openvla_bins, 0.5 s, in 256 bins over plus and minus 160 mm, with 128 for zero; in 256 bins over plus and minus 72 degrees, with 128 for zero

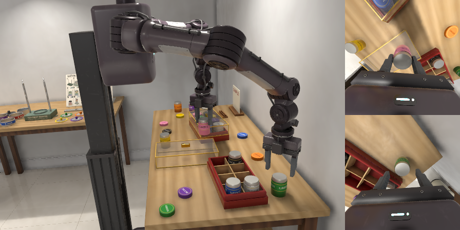R 369 185 941, 7 94 34, 76 17 -63, 72. L 141 27 1232, 7 94 34, 81 14 -57, 51. Base. Camera 613, -7 -94 -33

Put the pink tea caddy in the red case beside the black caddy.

128 128 128 128 128 128 168 156 167 33 129 133 130 95 128 128 128
